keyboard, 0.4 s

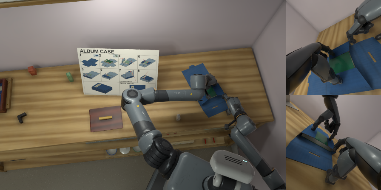R 472 1407 522, -6 92 39, -15 -40 90, 38, tips 17 9 114, 27 83 116, 6 44 75, -13 40 67. L 370 1387 613, 0 100 1, -80 0 -60, 49, tips 16 -3 125, 28 -94 126, 6 -44 73, -13 -41 64. Base. Camera 2209, 0 93 38, 100 0 0

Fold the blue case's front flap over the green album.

R> x1 L> z5
